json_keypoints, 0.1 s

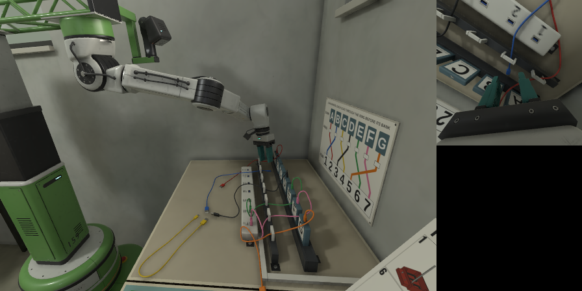R 919 215 92, 13 -14 -98, -64 74 -19, 40. Base. Camera 790 -681 514, -10 93 -36, 99 9 -6
{"arm": {"points": [903.2, 232.4, 209.5, 937.7, 193.1, 97.4, 899.5, 237.5, 86.0]}, "base": [0.0, 0.0, 0.000]}

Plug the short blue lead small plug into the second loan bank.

{"arm": {"points": [907.5, 252.8, 201.6, 934.0, 197.8, 94.1, 910.5, 250.3, 78.0]}}
